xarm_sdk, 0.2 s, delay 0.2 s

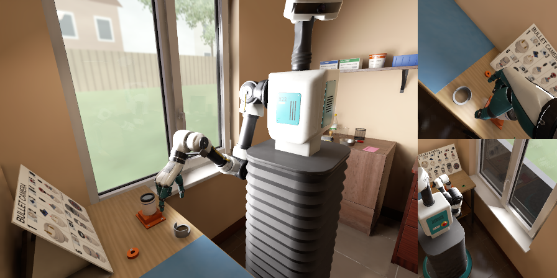R 438 -225 119, 0 -1 -100, 98 20 0, 55, tips 15 -1 125, 15 94 126, 7 44 74, -10 40 66, -22 39 60. Base. Camera 742 326 520, -64 -72 -28, -74 68 -5
arm.set_servo_cartesian([437.9, -224.5, 119.0, -180.0, 0.5, 101.3])
arm.set_gripper_position(489)
arm.move_thumb(15.2, -1.1, 124.8)
arm.move_index(14.6, 94.2, 125.6)
arm.move_middle(6.6, 44.0, 74.1)
arm.move_ring(-10.3, 40.2, 66.4)
arm.move_little(-21.7, 38.8, 59.8)
base.move(0.0, 0.0, 0.0)

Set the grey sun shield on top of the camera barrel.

arm.set_servo_cartesian([429.1, -197.4, 94.3, -180.0, 0.3, 117.0])
arm.set_gripper_position(491)
arm.move_thumb(15.4, -1.2, 124.8)
arm.move_index(14.6, 94.4, 125.6)
arm.move_middle(6.6, 44.0, 74.2)
arm.move_little(-21.4, 38.7, 59.8)
base.move(-0.1, -0.1, 0.0)
